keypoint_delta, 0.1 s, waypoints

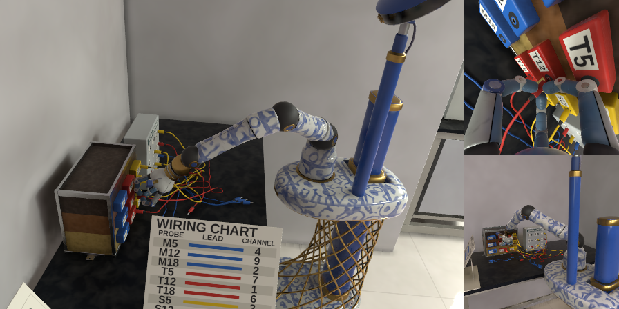R -256 871 1159, -70 71 2, -33 -35 88, 11, tips 0 -15 132, 10 5 131, -12 7 133. Base. Camera 990, 4 50 86, 100 -7 0

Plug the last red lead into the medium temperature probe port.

R503503499484484510492491491t500510494i490495492m511492491 B500501500
